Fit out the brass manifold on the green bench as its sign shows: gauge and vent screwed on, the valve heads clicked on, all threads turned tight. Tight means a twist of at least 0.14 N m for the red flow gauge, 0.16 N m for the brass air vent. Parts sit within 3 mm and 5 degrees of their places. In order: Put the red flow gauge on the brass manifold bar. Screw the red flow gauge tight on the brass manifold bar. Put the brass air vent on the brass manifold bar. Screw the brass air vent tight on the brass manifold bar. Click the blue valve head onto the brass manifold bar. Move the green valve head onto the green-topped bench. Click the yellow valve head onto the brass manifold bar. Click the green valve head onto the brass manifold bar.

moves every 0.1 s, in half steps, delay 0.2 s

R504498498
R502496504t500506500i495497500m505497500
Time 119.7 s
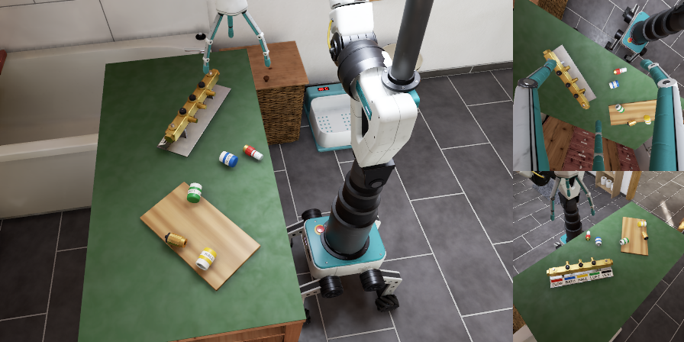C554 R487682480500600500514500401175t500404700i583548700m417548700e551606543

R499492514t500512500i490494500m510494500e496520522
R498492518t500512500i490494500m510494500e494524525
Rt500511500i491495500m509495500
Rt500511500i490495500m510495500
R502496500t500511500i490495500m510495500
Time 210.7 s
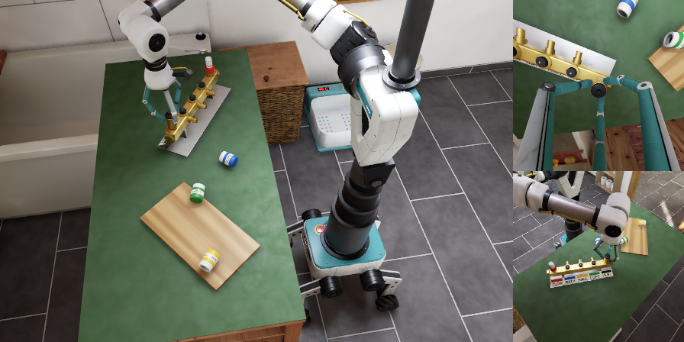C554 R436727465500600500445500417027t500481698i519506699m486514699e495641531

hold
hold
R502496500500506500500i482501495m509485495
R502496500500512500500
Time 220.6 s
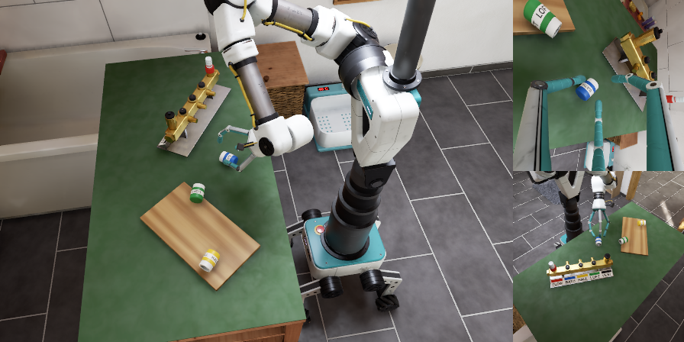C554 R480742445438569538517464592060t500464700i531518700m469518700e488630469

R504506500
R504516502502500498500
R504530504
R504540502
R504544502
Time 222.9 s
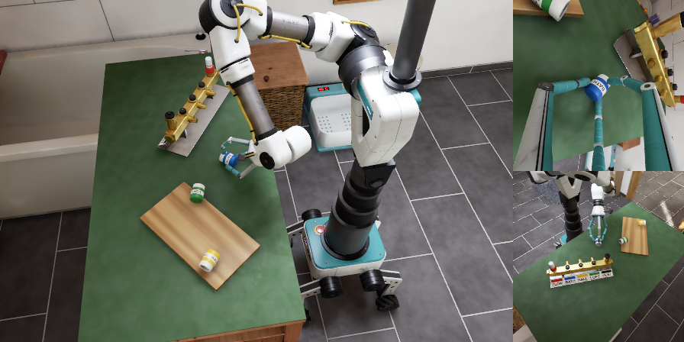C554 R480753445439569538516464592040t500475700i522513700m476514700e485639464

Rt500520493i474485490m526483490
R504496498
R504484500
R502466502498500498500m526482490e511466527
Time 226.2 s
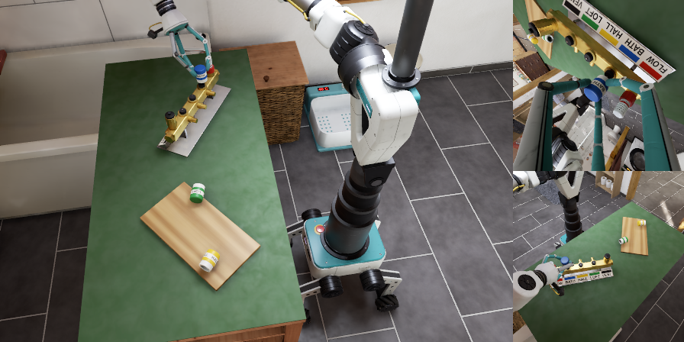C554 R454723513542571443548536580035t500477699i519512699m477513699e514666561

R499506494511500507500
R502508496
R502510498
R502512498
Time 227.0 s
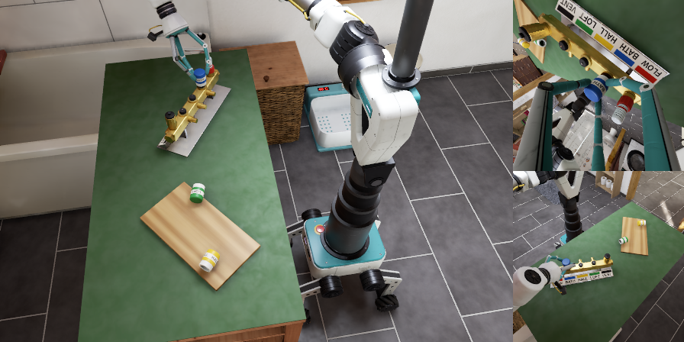C554 R453727513539576448547532582035t500477699i519512699m477513699e515666561

R504514498i479487492m526482490
R502516498
R504518498
R504520498t499520494i481487493m528485490
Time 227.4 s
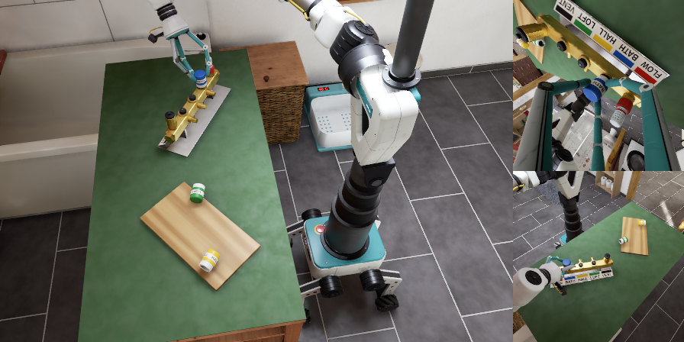C554 R453728512539576448547532582035t500477699i517512698m476511699e515666561

R506522497
R506522497t499520494i483486494m529487490
Rt499520494i484486494
Rt500521494i480486492m529488491
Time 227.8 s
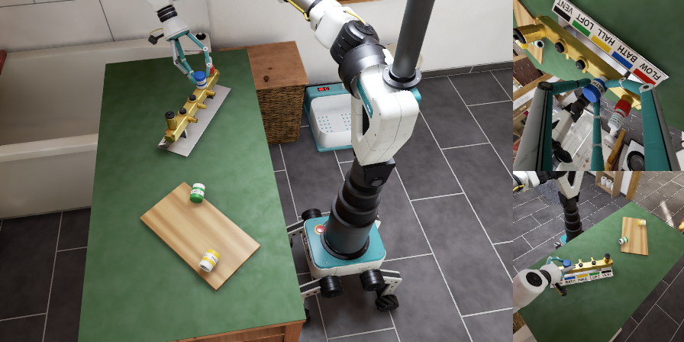C554 R453730513539576448547532582035t500476699i516512698m474510699e514667561

hold
hold
R504512496t500512497i488491496m518492496
R504510496t500502500i498498500m503499500
R506506495t500499500i501500500m499500500
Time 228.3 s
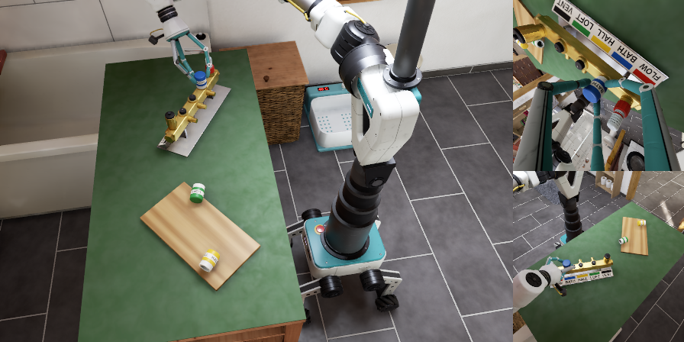C554 R453730513539576447547533582035t500477699i516512697m474511699e514667561

R506500495t500498500i502501500m500501500
R506482495t500498500i503502501m500501500
R506462495t500498500i504502501m499501500
R503426494504500500500t500492500i511505501m495504500e499472494
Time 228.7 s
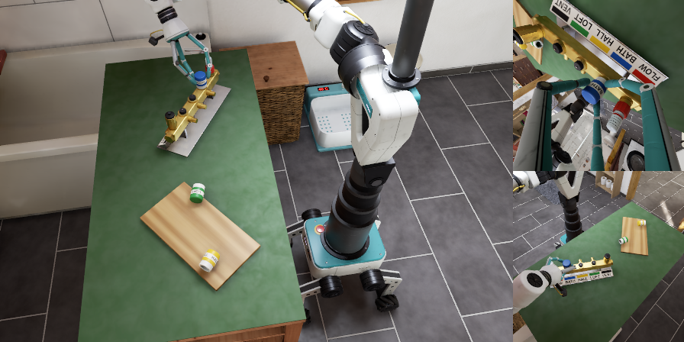C554 R453731513539576448547532582039t500474699i516512697m472512700e514667561

R505400485512502499500t500490501i514506501m494506500e495458488
R505398453530506499500i512505501m497505500e486440477
R507414415548510497500i505502501e474430462
R508440381558514498500e460424446
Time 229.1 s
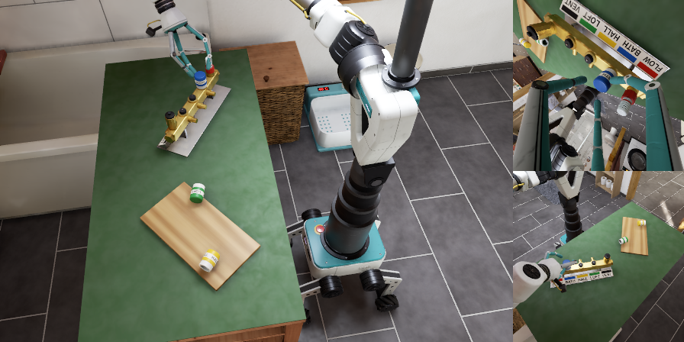C554 R453722512539577449547530583054t500467699i527517699m468516700e515664561

R508462364560518500500t500499500e451422431
R510480356559518502500
R509492354557518504500
R511500350555518506500
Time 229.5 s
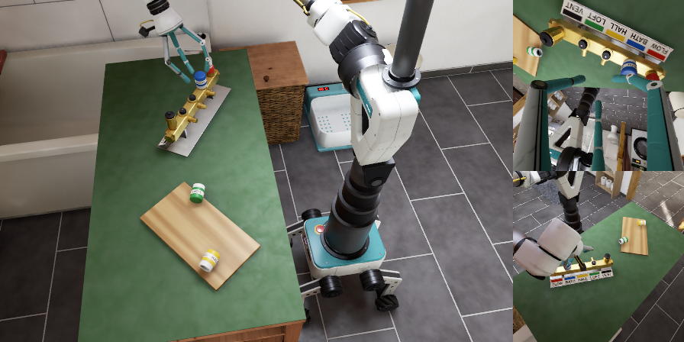C554 R454711495537589474554501584062t500463700i532519700m467518700e510651553

R511508350553518509500e435436370
R511514348552518513500e437442356
R511518350550518515500e442448341
R513524350550518517500e448458326
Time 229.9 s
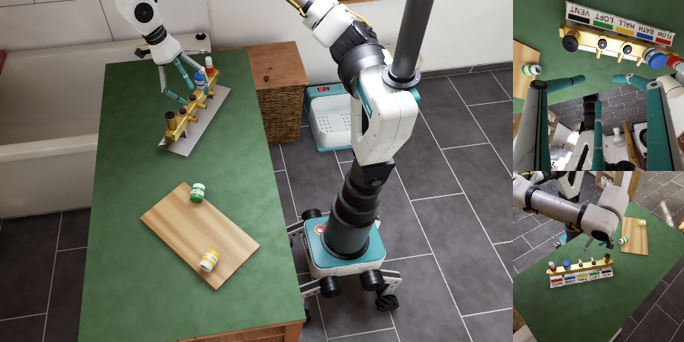C554 R455711475534594498562480576062t500463700i532519700m467518700e499639534

R513530352548518517500e455472314
R513536352548518519500e464488305
R511540354546518521500e473504298
R512548358547516523500e485522292
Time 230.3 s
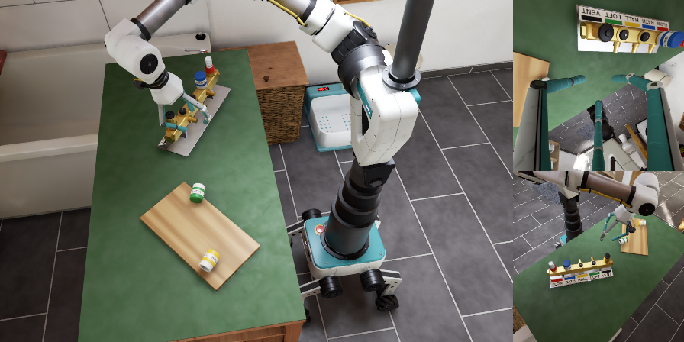C554 R456716449526593525572464559062t500463700i532519700m467518700e490631506

R514554360545516526500
R513566368545514528500
R512574378543512528500e507598312
R510576402537510526500e503614355
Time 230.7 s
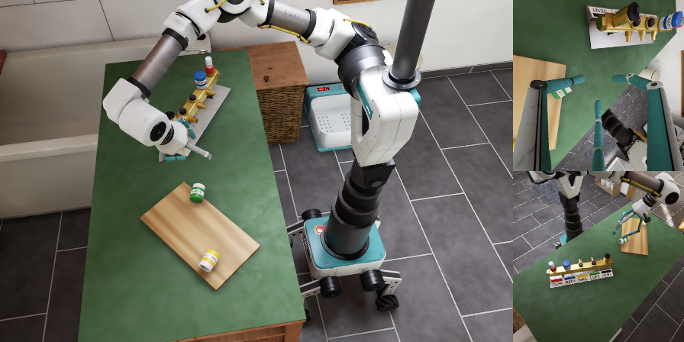C554 R457724427518586548582460541062t500463700i532519700m467518700e486633471

R511574429528508521500e503612391
R508560459518504516500e501582434
R506546479511502509500e502560462
hold
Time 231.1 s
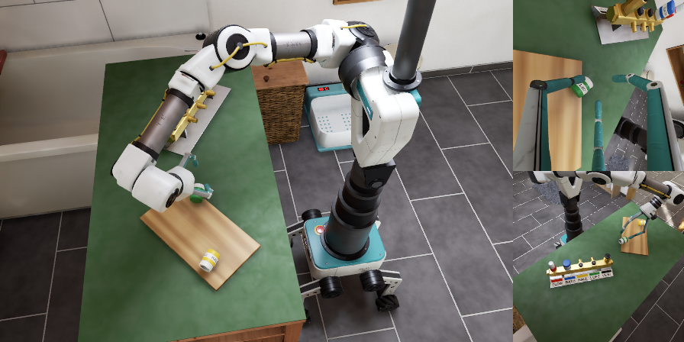C554 R457736413511576564589464527062t500463700i532519700m467518700e487649444

R504512498
hold
hold
hold
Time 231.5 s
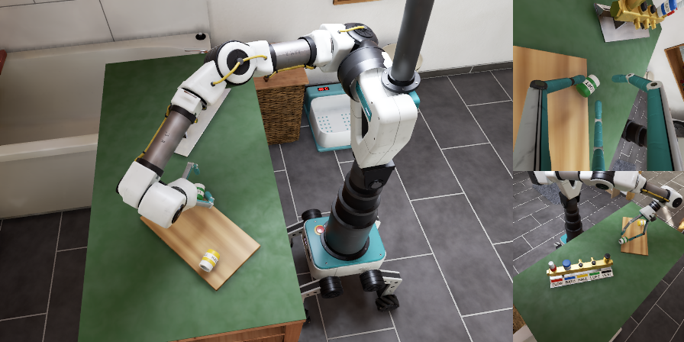C554 R458740411509574567590466526062t500463700i532519700m467518700e487656440

hold
R500500502
hold
hold
hold
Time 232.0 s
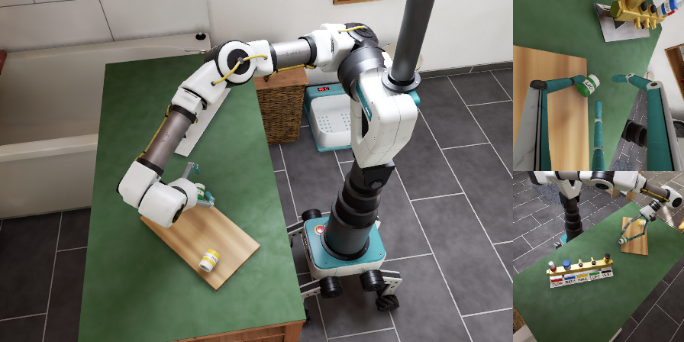C554 R458740411509574566590466526062t500463700i532519700m467518700e487656440

hold
R502506500498500500500
R500516500
R498528502496500502500
R498536502e490530505
R500540502e488538505
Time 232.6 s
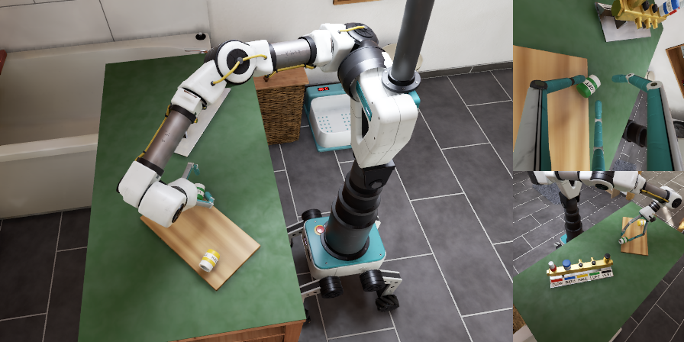C554 R457742411509575566590466526062t500463700i532519700m467518700e487656440

R502538500e490542503
R504530498
R502518498
R502510500
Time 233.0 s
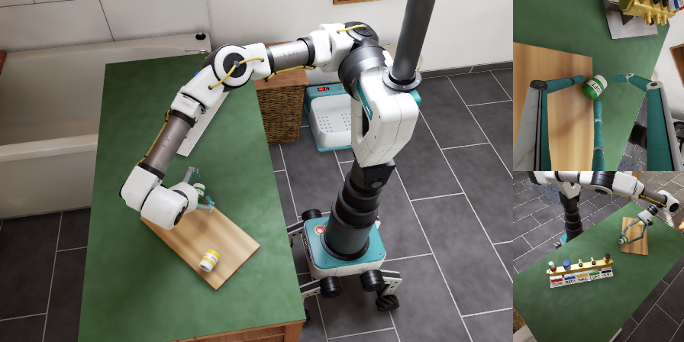C554 R457748412508576565591467527062t500463700i532519700m467518700e485661441

hold
hold
hold
hold
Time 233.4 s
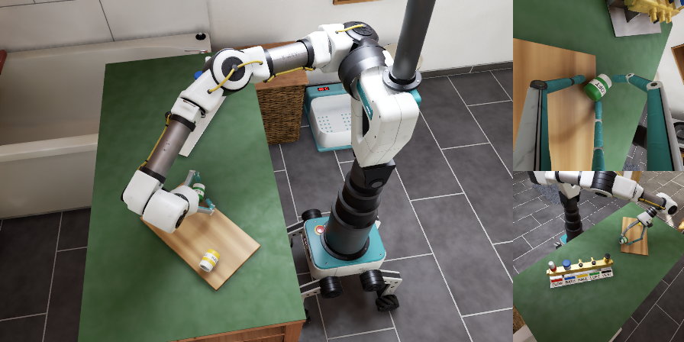C554 R457751412508576565591467527062t500463700i532519700m467518700e485663441

Rt500506500i496497500m505498500
hold
Rt500506500i495497500m505498500
Rt500506500i495497500m504497500
Rt500506500i499500500m504497500
